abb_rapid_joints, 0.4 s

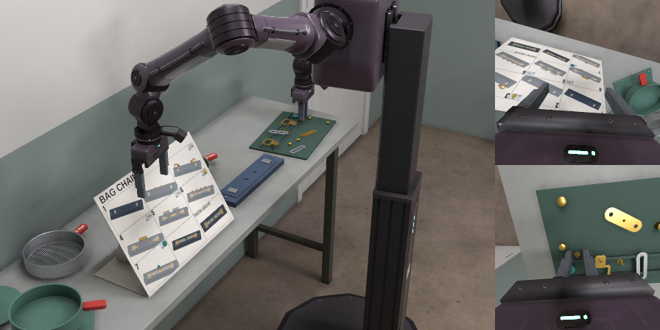R joints 12 59 -38 58 -55 -14 70, 352 -529 31, 0 0 -100, 5 100 0, 20. L joints -44 119 12 97 -52 17 117, 434 461 288, 0 0 -100, 0 100 0, 110. Torso joints 915. Base. Camera -409 1855 1259, 33 -80 -50, -93 -38 -2
T_ROB_R: MoveAbsJ [12.1,59.2,-37.8,58.4,-54.7,-13.9,70.1], vmax, fine, tool0;
T_ROB_R: g_MoveTo 20.2;
T_ROB_L: MoveAbsJ [-43.7,119.3,12.1,96.9,-52.5,16.6,117.0], vmax, fine, tool0;
T_ROB_L: g_MoveTo 110.0;
Set_torso [915.1];
Set_base [0.0,0.0,0.0];

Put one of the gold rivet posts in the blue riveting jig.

T_ROB_R: MoveAbsJ [12.5,58.2,-38.2,56.8,-54.1,-13.9,69.2], vmax, fine, tool0;
T_ROB_R: g_MoveTo 0.2;
Set_base [-0.2,-0.2,0.0];
